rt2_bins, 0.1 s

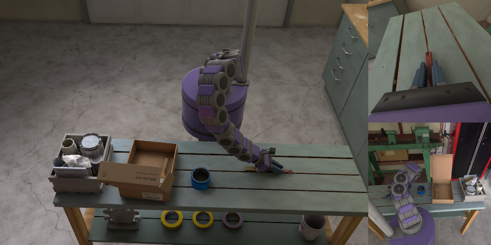R 409 304 20, 5 83 -56, 100 -5 1, 18. Base. Camera 1392 -115 1288, -71 -2 -70, -3 100 0

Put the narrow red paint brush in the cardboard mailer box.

0 128 128 128 128 129 128 215 128 128 128
